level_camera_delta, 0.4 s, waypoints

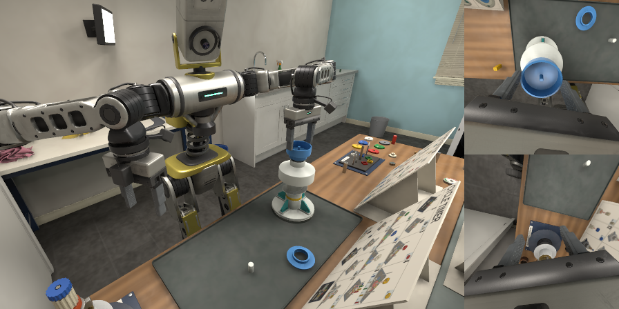R -196 304 382, 0 100 0, 93 0 -38, 70. L 213 299 677, 1 100 0, -86 0 -51, 78. Base. Camera 578, -1 44 90, 100 3 0

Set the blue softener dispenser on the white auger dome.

R500500501 L500503499496500499490 B500500500
